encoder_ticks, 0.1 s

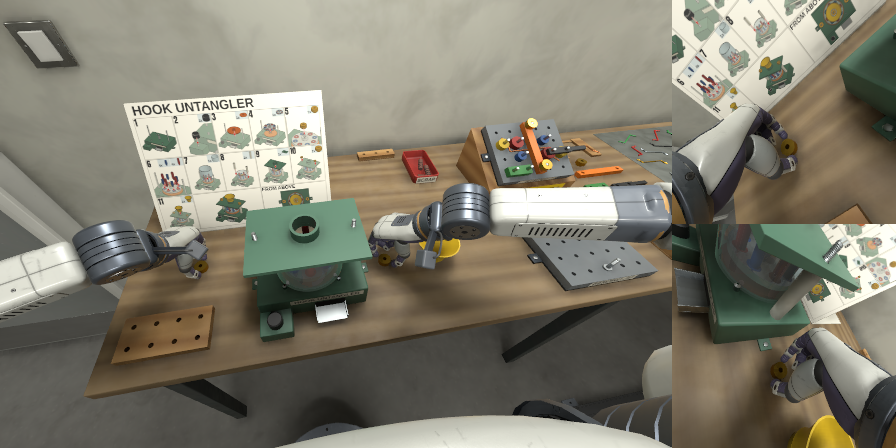R joints 90 67 -111 127 62 -39 26, 446 -185 20, 0 0 -100, 70 71 0, 18, tips 15 24 124, 15 70 125, 6 43 75, -10 40 66, -21 39 60. L joints 73 63 -90 124 42 -61 63, 503 221 20, 0 0 -100, -99 15 0, 18, tips 15 -23 124, 15 -69 125, 7 -44 74, -10 -41 66, -22 -39 60. Torso joints 666. Base. Head -10 49. Camera 127 -14 525, 65 -12 -75, -18 -98 0
3076,2808,785,3489,2748,1608,2340,18,15,24,124,15,70,125,6,43,75,-10,40,66,-21,39,60,2875,2770,1027,3455,2526,1350,2770,18,15,-23,124,15,-69,125,7,-44,74,-10,-41,66,-22,-39,60,666,0,0,2048,1929,2601

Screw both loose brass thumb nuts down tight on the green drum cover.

3070,2806,785,3487,2742,1612,2342,12,15,28,124,15,65,125,6,44,74,-10,40,67,-21,39,60,2871,2769,1026,3453,2521,1353,2772,13,15,-27,124,15,-66,125,6,-44,74,-10,-41,65,-21,-39,59,666,0,0,2048,1928,2601
